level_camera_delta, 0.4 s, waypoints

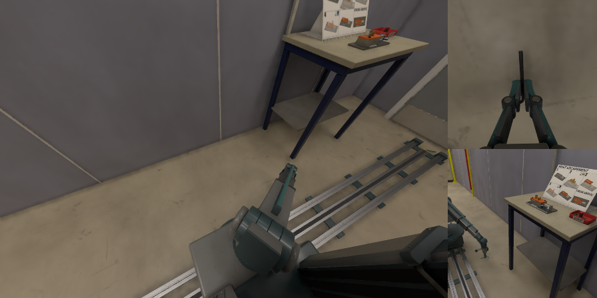R 448 1093 535, 0 100 0, -96 0 -29, 5. Base. Camera 1137, 0 77 64, 100 0 0

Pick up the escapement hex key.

R457350531500495500501
